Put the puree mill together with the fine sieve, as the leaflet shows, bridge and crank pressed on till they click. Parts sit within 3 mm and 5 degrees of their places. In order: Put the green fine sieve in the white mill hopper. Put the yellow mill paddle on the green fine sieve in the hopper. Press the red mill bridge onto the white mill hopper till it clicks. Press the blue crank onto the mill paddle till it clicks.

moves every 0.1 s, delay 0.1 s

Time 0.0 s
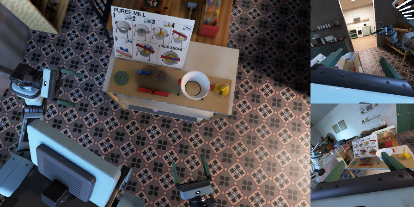C580 R528687227481506598597513518110e537751135 L423676295596507473472541413110e340741291

hold
R500498500 L500498500
R500493499e500494501 L500493499e496491499
R499487499e499489501 L500487498e493483498
R499482499e499483500 L499481499e492477497
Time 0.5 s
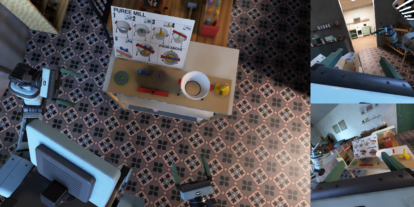C580 R528685227481506598597513518110e537749135 L423674294596507473472541413110e340739291

R500477499e501478500 L499477500e494474497
R500472500e502474500 L500472500e496471498
R500472500501500500500e502473500 L500472500501500500500e497470499
R500478500e500478499 L500478500e497476498
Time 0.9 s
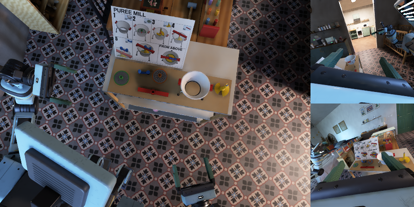C580 R527674226481506598597513518110e538740135 L423663294596507473472542413110e337728290

R500481500e500480499 L500480500e498479497
R500480500e500479500 L500479500e498479498
R500480500e500479500 L500480500e498479497
R500478500e500478500 L500479500e497478497
